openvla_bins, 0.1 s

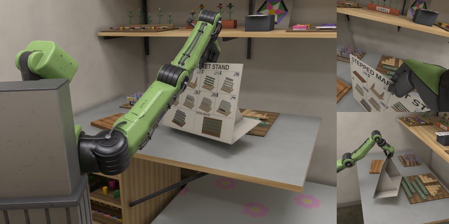R 142 -192 1376, -32 86 39, 61 -13 78, 0, tips 16 40 123, 19 53 124, 4 49 125, -12 47 120. Base. Camera 559, -3 -95 -30

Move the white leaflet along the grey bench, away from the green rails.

128 129 128 127 128 128 0 128 128 128 128 128 128 128 128 128 128 128 128 128 128 128
